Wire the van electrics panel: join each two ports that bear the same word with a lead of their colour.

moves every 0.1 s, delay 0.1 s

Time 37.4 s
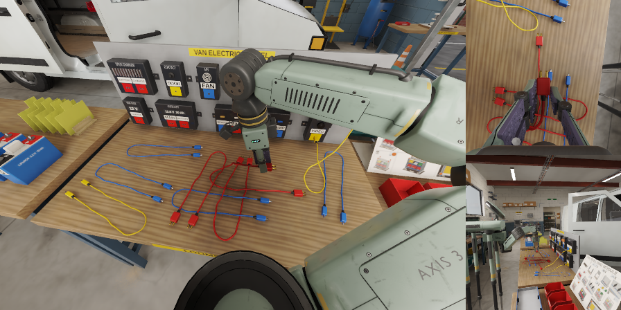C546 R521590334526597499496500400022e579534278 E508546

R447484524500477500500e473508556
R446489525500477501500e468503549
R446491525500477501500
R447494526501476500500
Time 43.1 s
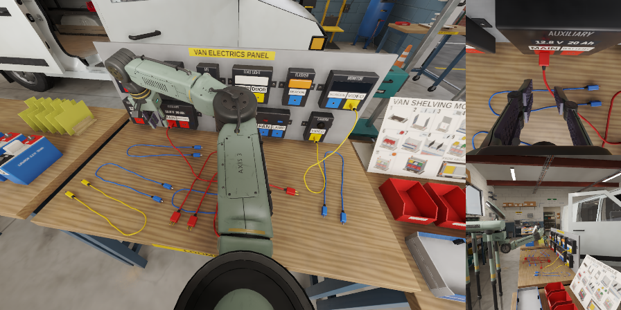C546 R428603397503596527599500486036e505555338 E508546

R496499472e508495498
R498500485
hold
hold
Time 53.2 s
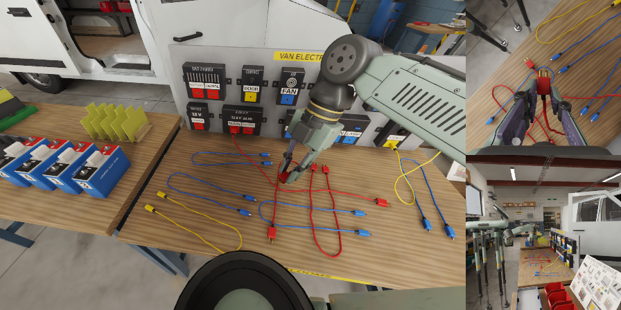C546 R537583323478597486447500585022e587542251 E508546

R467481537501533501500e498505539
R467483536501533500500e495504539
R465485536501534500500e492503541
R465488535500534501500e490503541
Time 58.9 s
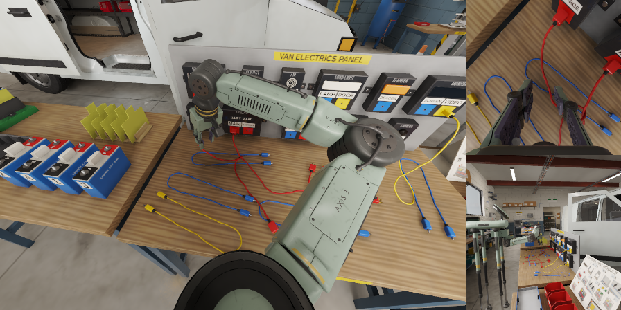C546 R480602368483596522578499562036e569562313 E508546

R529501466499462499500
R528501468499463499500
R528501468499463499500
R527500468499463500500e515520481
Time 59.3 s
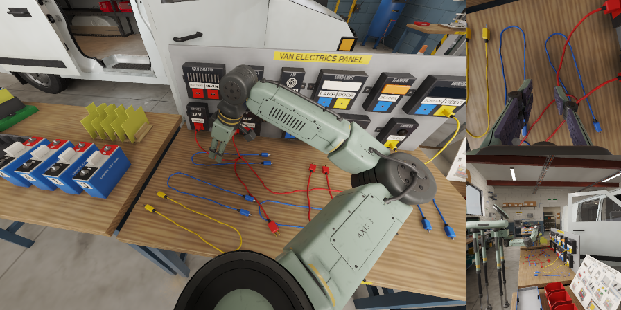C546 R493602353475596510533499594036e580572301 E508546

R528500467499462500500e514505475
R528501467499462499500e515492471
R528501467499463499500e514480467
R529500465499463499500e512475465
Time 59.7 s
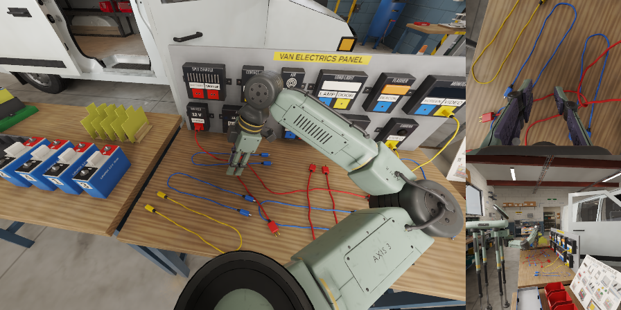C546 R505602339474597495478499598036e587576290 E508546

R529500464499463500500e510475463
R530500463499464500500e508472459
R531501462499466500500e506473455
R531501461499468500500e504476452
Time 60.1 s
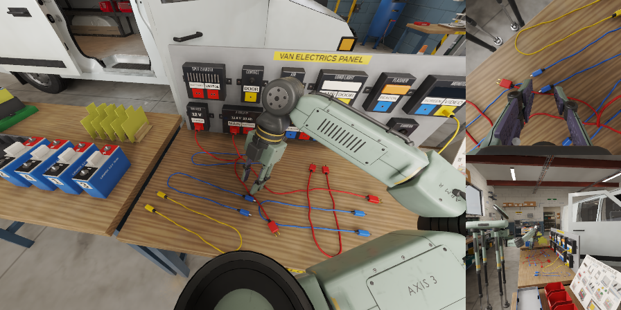C546 R518602323482597482430500571036e592564273 E508546

R531505461500471500500e500477449
R527509466500477500500e499486454
R518514477499485499500e501501473
R509517488499491499500e501502486
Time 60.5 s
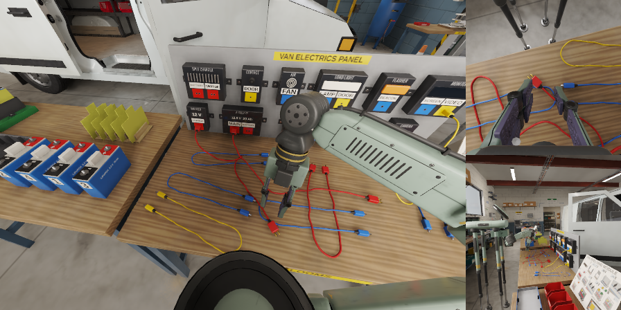C546 R531604307490597477407499536036e593556251 E508546

R503512497e499497495
Re500497498
R500500500
hold
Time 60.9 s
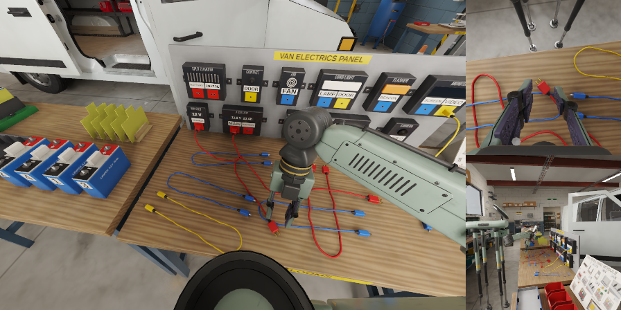C546 R533609304493597475404500528036e593556247 E508546

R500501501500499500500
R500505502500495500500
R499510504500491500500
R499511504500487500500e501505513
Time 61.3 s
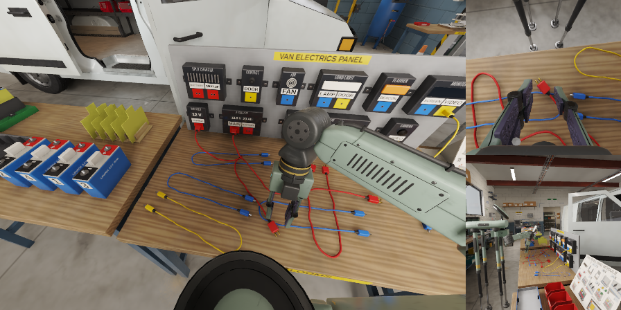C546 R533610304494597475403500525036e593557249 E508546

R499511504500485500500e499495510
R499510503500485500500e497489508
R499509503500485500500e498494510
R499509504500484500500e501502511
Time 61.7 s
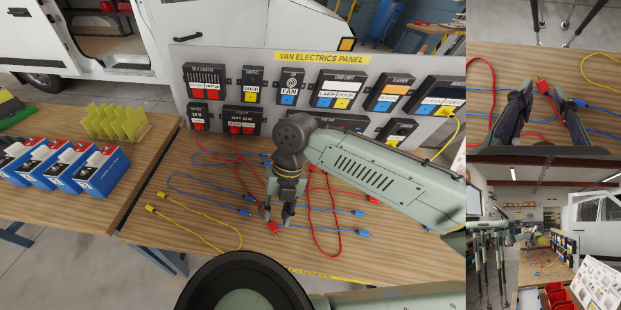C546 R533615306499597474400500504036e593556254 E508546

R499510504500484500500e502507512
R499510503500485500500e502507510
R499510502501485500500
R499511502501485500500
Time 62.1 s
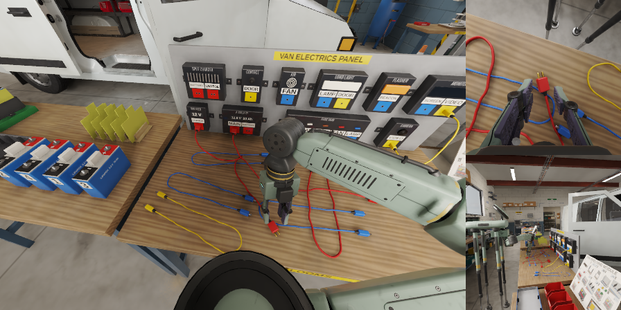C546 R532619307505596474402500481036e593558259 E508546

R500513502500486500500
R500513501500490500500
R500512500500496500500
R500509500500499500500
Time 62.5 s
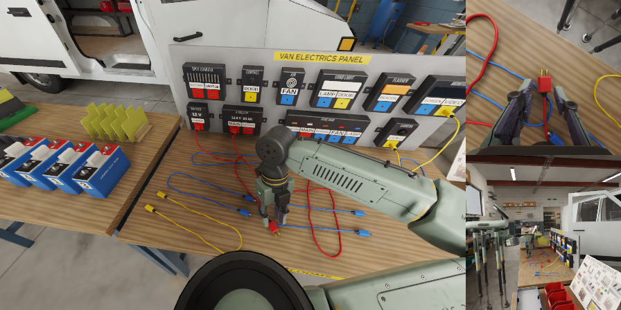C546 R532624308510597476407500463036e593562262 E508546

R500506500
R500504500
hold
hold
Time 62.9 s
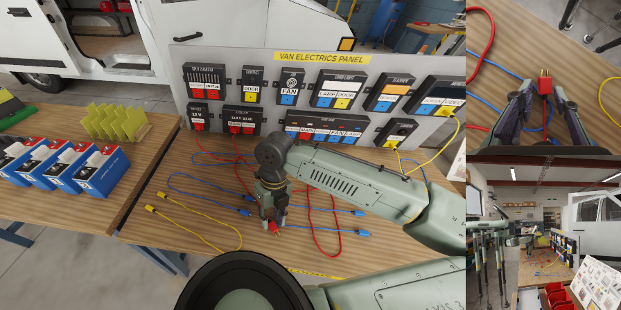C546 R532628308510597476408500461036e594564263 E508546

R499500500500500500464
Re499496501
R500500500
hold
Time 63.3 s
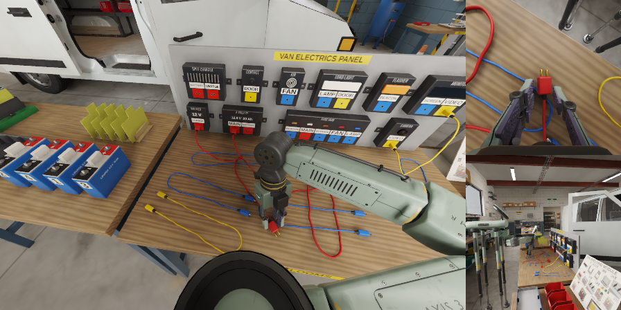C546 R532628308510597476408500461029e593564263 E508546

hold
hold
hold
hold
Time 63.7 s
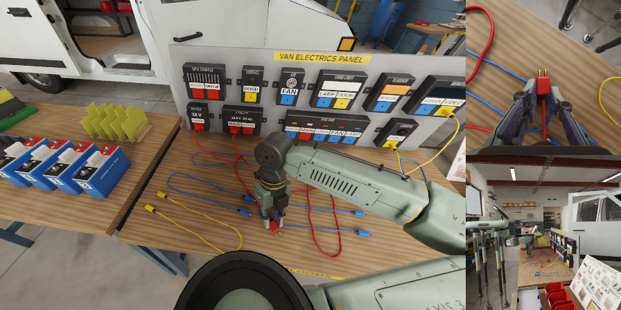C546 R532628308510597476408500461023e593564263 E508546

hold
hold
R498488503500502500500
R495475506500506500500
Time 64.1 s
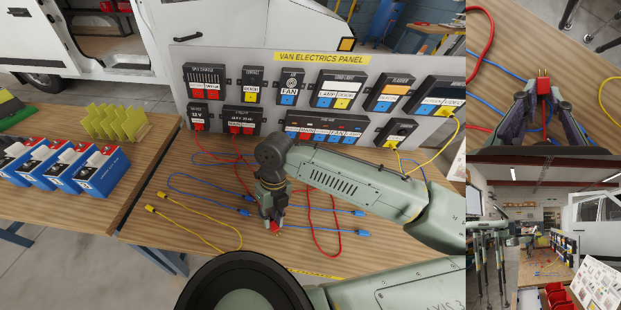C546 R532628308510597476408500461023e593564263 E508546

R489467510500515501500e494480508
R484464515499525502500e492475510
R482464519499532502500e491473509
R481466521500537502500e490474506
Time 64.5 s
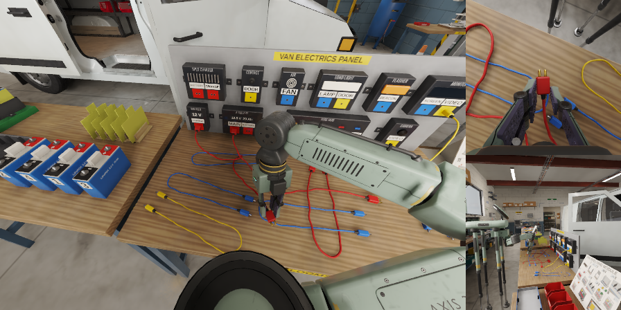C546 R529617311506597475403499476023e591556266 E508546

R481470523500539503500e491477503
R481474524501539503500e496492505
R482479525501539502500e500503507
R483482525501540502500e501508508
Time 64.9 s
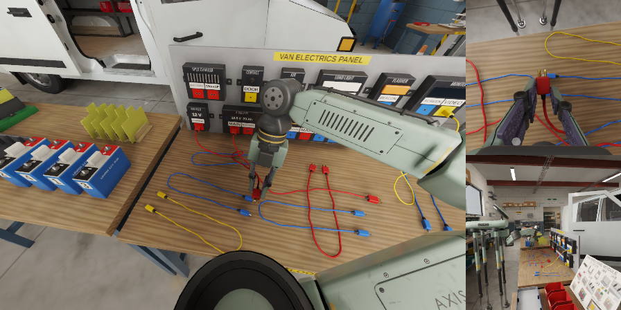C546 R519601322486596477407496538023e588547269 E508546

R483484525501540502500e502509508
R483485525502540502500e501507508
R483487525502541502500e498500506
R484488525502540501500e497497507
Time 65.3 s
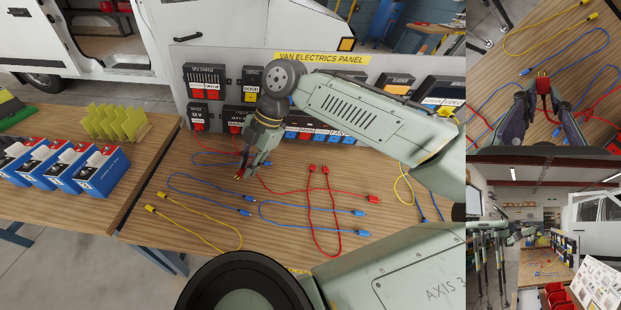C546 R512593333474596492446493584023e588550273 E508546

R483488525503540500500e495494510
R482488525503540500500e493492513
R482488525503540500500e491497522
R482487525502540500500e490503531
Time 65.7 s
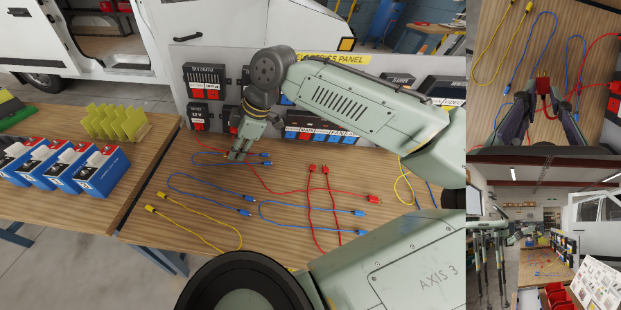C546 R505589343474596509495489599023e585547277 E508546

R482488526502540500500e484498535
R481488527502540499500e478496540
R480487528503541499500e472493542
R479487529503540499500e465490543
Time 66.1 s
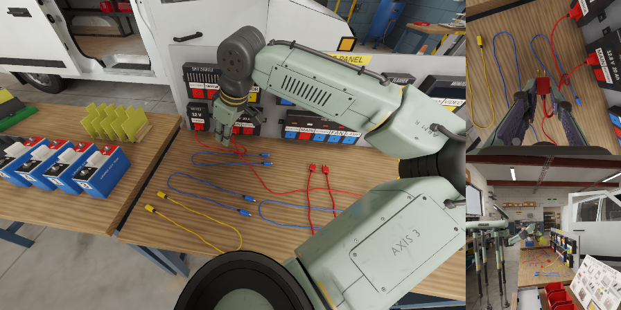C546 R496583356487596526558486580023e578546293 E508546

R478486530502539498500e459489544
R478486532501538498500
R478486536501539498500e448481535
R479488539501536498500e446490534
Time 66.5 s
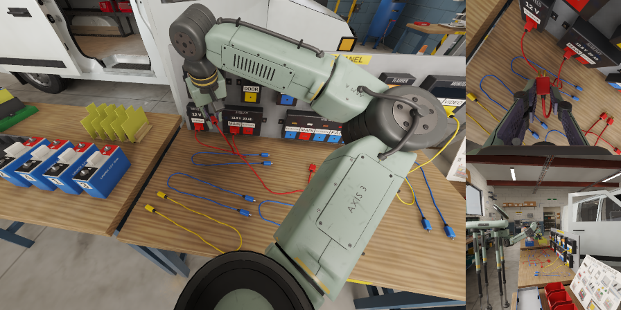C546 R486577369507595531593483533023e561541311 E508546

R485495541501532498500
R494502540501525498500
R500504535501515499500
R504505526501505500500
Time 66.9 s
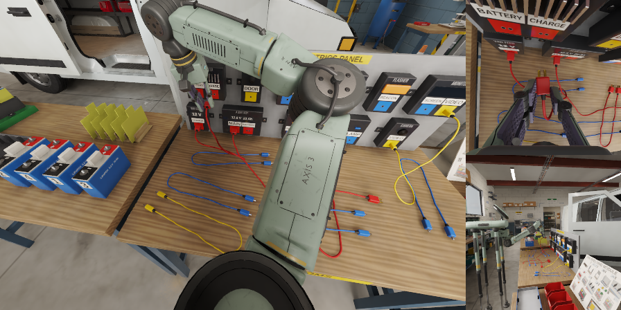C546 R480574386523594524597480487023e539538324 E508546

R504504515
hold
hold
hold
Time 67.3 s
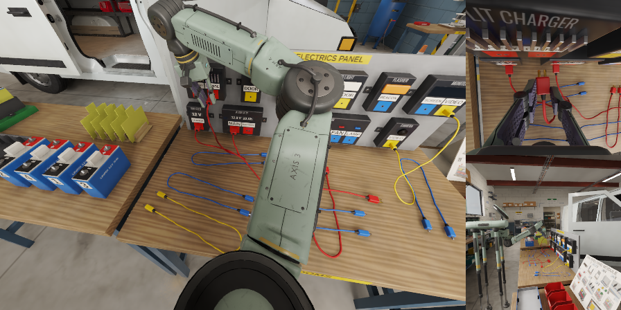C546 R481575394524594523596480482023e536539326 E508546

R501500506500501499500
R501499512
R501500513
R501500511
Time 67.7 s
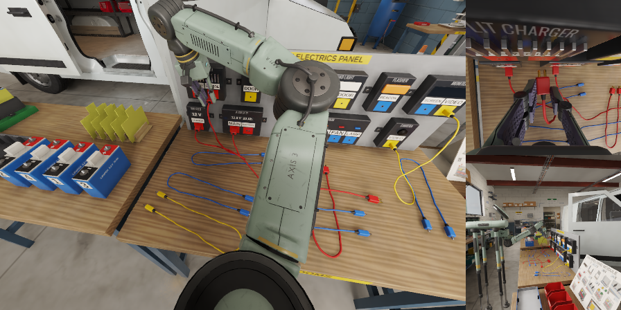C546 R481575396525594523596479481023e534540327 E508546

R501500509501501500500
R501500508e495497501
R501500507
R502500508501500499500
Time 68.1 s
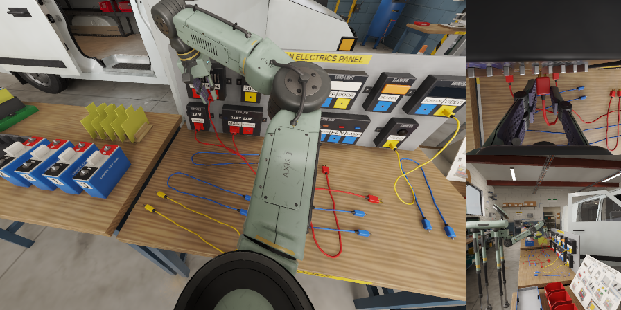C546 R481575400525594523596479480023e531540328 E508546

R502500510502499499500
R503500511503500500500
R503501513
R503501513503500499500
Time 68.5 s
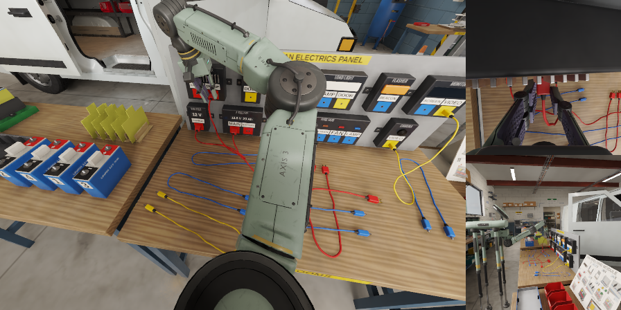C546 R482575403525594523596479481023e530540329 E508546

R503501512
hold
hold
R502501506503500499500
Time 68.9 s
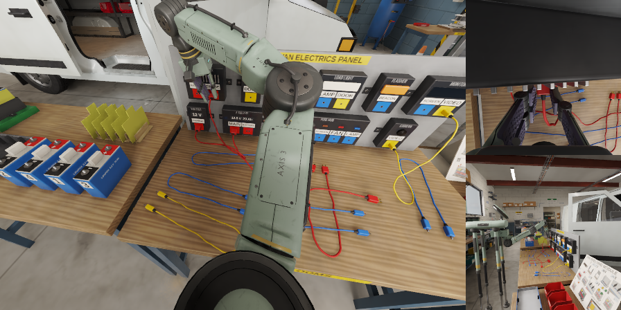C546 R482575404525594523596479481023e529541330 E508546

R501500501501500500511
R501500500
hold
hold
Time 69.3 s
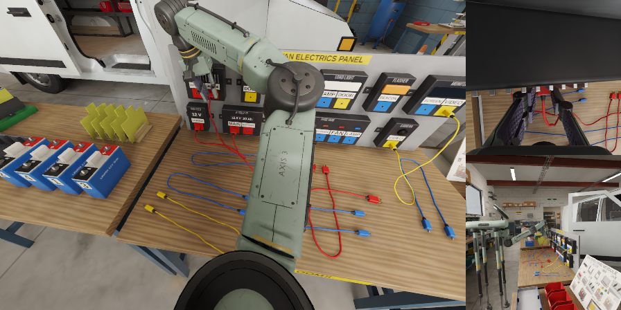C546 R482575403525594523596479481028e530541329 E508546

R499498499
R497489495501500500500
R495478488502500501500
R498474474504499505500e521485484
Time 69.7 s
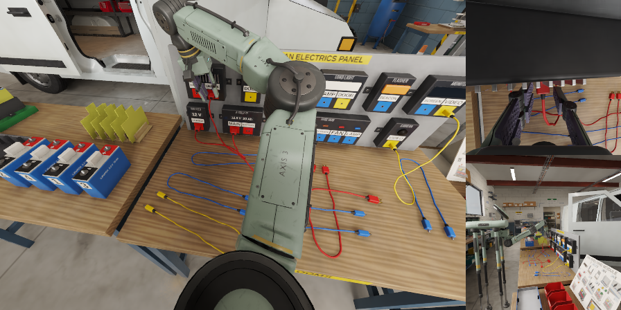C546 R481573402525594524596479481034e530540328 E508546

R506478464506498508503e539486476
R526492463502501504500e545494475
R543506469497504500500e542501477
R552516477495506499500e540506478
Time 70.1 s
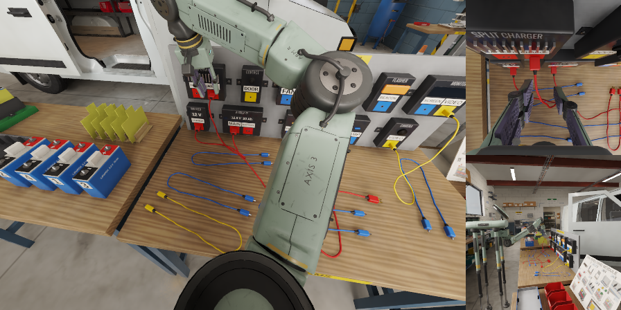C546 R483564391518594530597487481035e543535320 E508546

R556520482495507499500e539510478
R556520484496506500500e540513475
R556520484498505502500e541516470
R556520484500505503500e541518466
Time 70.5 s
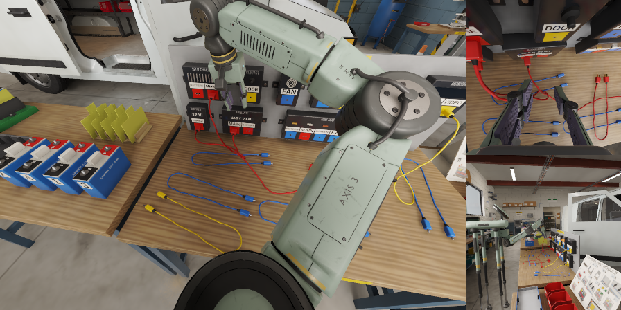C546 R506571381522595524595485474037e561539309 E508546

R556520484500505503500e538520465
R556520484500506503500e535521463
R555520485501506504500e531521462
R555520485501505503500e527521462
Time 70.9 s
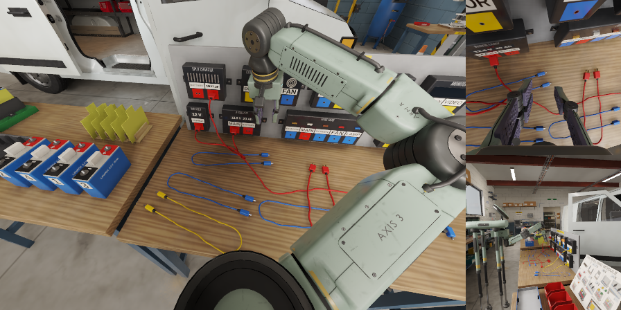C546 R530580374519596522594489467037e578547294 E508546

R556520484500505503500e523522463
R555520484500505503500e520522462
R556521485501505503500e517522463
R553526486501504502500e514523465
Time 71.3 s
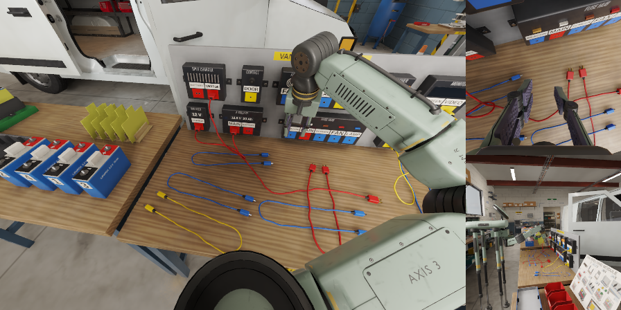C546 R555589367516596522591495459037e589557277 E508546

R547532486501504502500e511525469
R534538490501503502500e508526476
R522540494501503501500e505524485
R510536497e503520491
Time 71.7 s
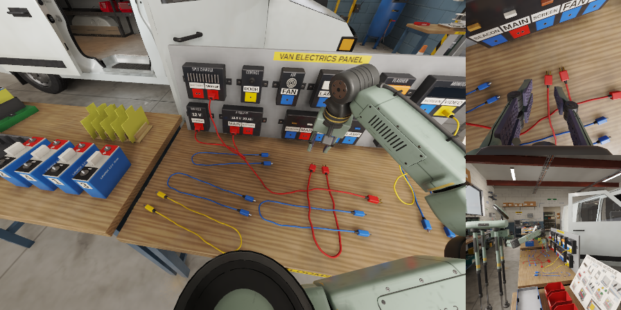C546 R578603361512597523588500453037e594568263 E508546

R503527499500501500500e502515495
R500513500
R499503500
hold
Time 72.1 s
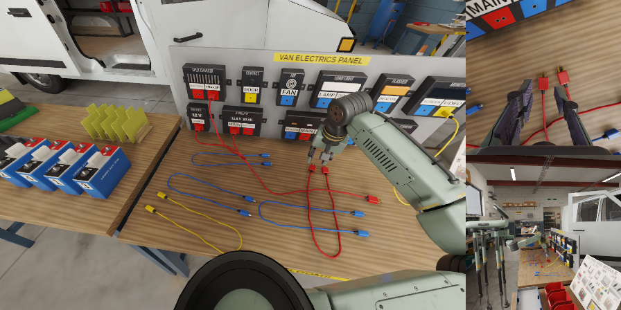C546 R581616360512597523587500451037e595576260 E508546

R500500500
R500501500
R500508500
R500515500
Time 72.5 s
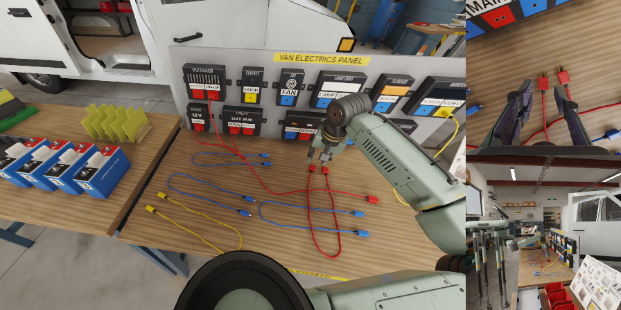C546 R580616360513597523587500451037e595576261 E508546

R500520499
R499521499
R499518500e501506498
R500514500
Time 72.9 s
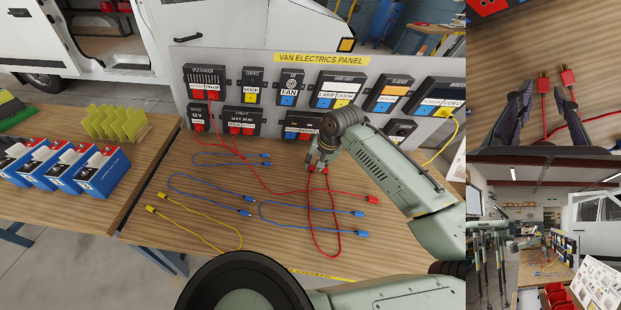C546 R580625360513597523587500451037e595580260 E508546

R500508500
R500505500
R500503500
R500502500
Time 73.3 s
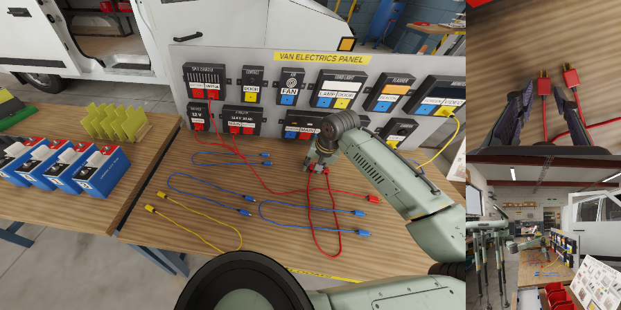C546 R580628360513597523587500451037e595581259 E508546

hold
hold
R500500500500500500463
hold
hold
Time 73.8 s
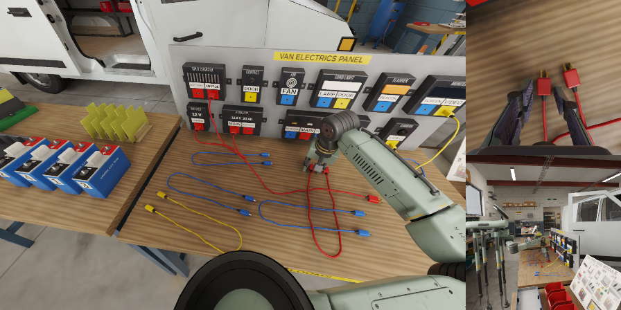C546 R580628360513597523587500451034e595581259 E508546

hold
hold
hold
hold
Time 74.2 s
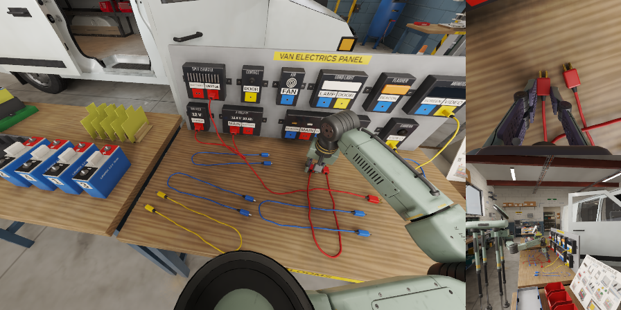C546 R580628360513597523587500451022e595581259 E508546

hold
hold
hold
R500488500
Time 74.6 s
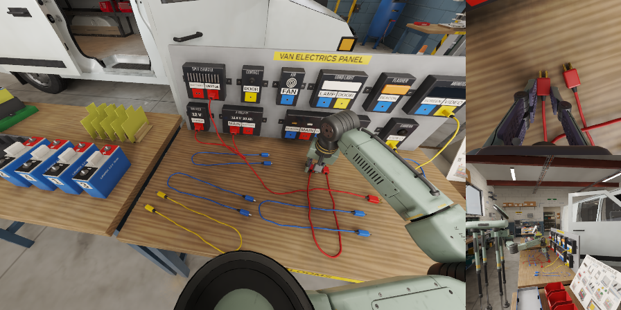C546 R580628360513597523587500451022e595581259 E508546

R499475500
R494464502500498500500
R486460505500496500500e498477510
R471463510500494500500e496476519
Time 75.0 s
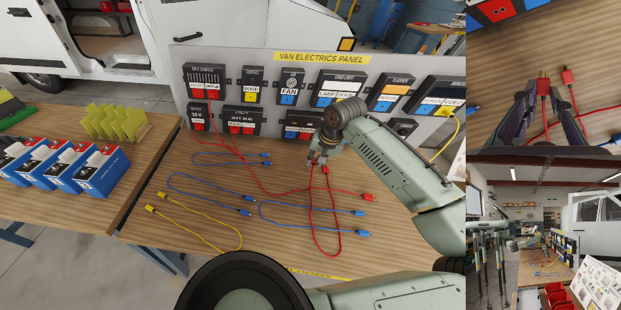C546 R578616360512597523588500453022e595577260 E508546

R457472514500493500500e494483528
R449483517500492500500e493488531
R448492517500492500500e491490533
R447495518501492500500e489492535
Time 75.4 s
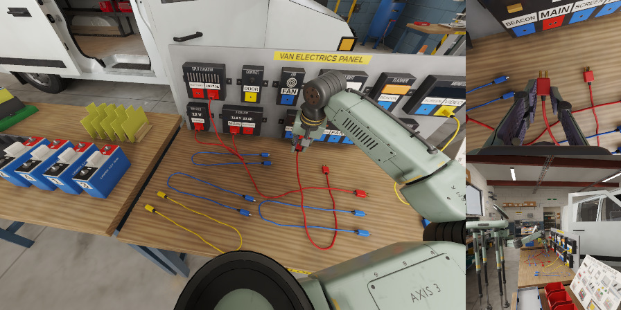C546 R560606366510596524593500463022e593569271 E508546

R446495518501491500500e487493536
R446495518500491500500e484493538
R446496519500492501500e482494538
R447498520501493501500e479494538
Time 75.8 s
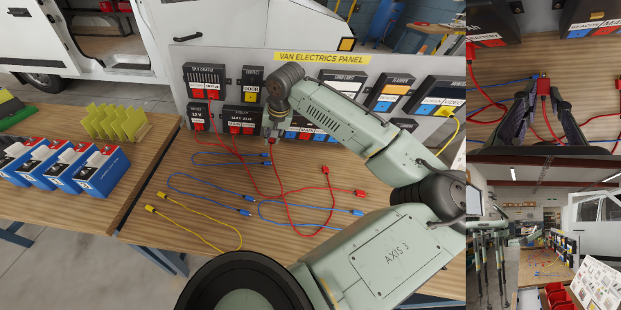C546 R536604374507596525597499475022e587565287 E508546

R450502521501493500500e478498537
R465514523501494500500e482506530
R484524523500496501500e489512519
R496526518e495513510
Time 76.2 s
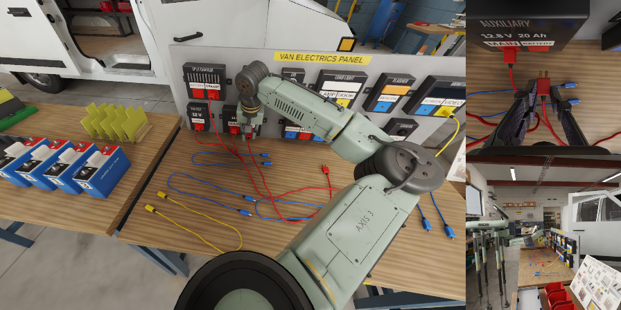C546 R518608384505596526599499485022e578565303 E508546

R500522511
R501512505501500500500
hold
hold
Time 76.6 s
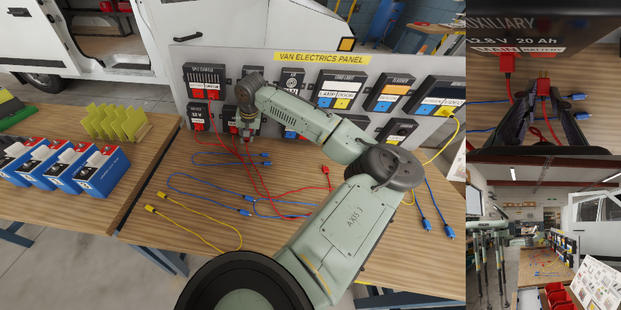C546 R517615388504596527599500486022e576569307 E508546

hold
R501499506
R501499512
R501500512
R502500510
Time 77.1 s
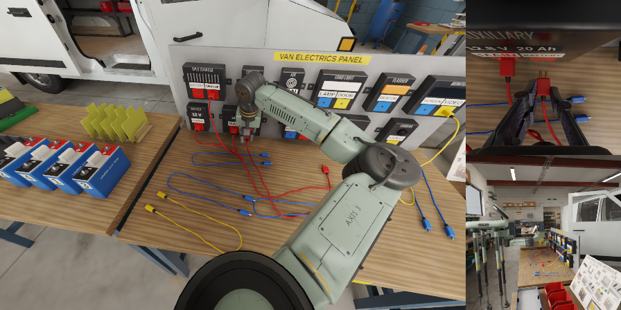C546 R518615391504596527599500486022e575569308 E508546

R502500509
R501500508
R501500508501500500500
R501500508
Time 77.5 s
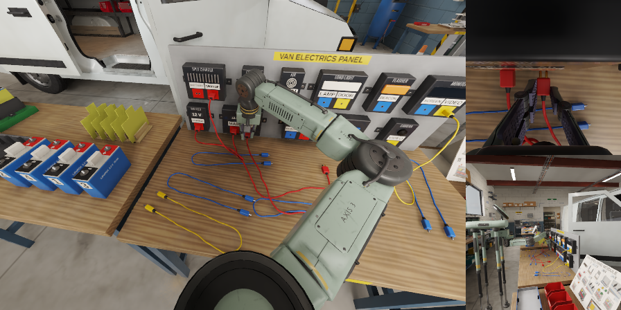C546 R518615395504596527599500486022e573570310 E508546

R502500509502500499500
R502500510
R502500512503500500500
R502500514504501500500
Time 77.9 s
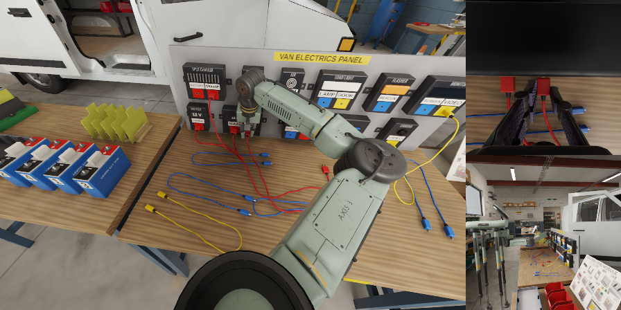C546 R518615397504596526599500486022e572570312 E508546

R502500511
hold
hold
R502500505502500500500e502496497
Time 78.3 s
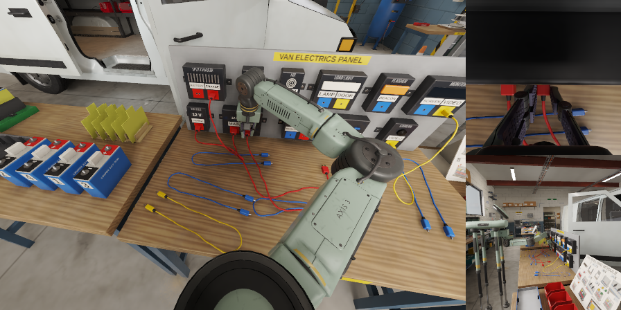C546 R518615399504596526599500486022e571570313 E508546

R501500501501500500511
R501500500
R500500499500500500500
hold
